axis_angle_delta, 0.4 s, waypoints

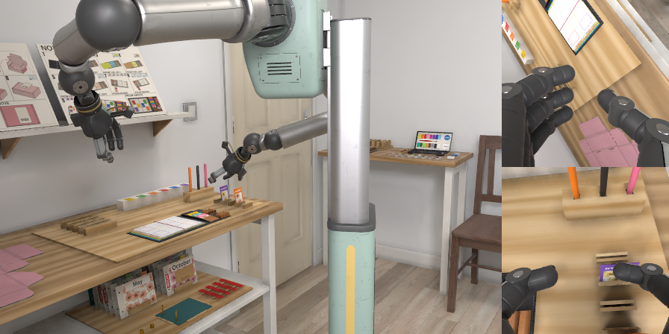R 400 -472 910, 69 -31 -65, -42 -91 -1, 48, tips 0 -33 129, 23 102 129, 0 32 131, -23 102 129. L 490 153 1120, 7 -61 -79, -23 76 -60, 22, tips 0 21 145, 23 -19 146, 0 -19 146, -23 -19 147. Base. Camera -152 1266 1300, 23 -95 -19, -97 -23 -3

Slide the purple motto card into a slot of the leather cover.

right position: -1.4 -3.8 0.0; rotation: -0.43 -0.90 0.02 8.8; gripper: 4.7; thumb: 0.0 0.1 0.0; index: 0.0 0.0 0.0; middle: 0.0 0.0 0.0; ring: 0.0 0.0 0.0
left position: 0.0 0.0 0.0; gripper: 2.3; thumb: 0.0 -0.1 0.0; index: 0.0 0.0 0.0; middle: 0.0 -0.1 0.0; ring: 0.0 0.0 0.0
base: 0.0 0.0 0.0
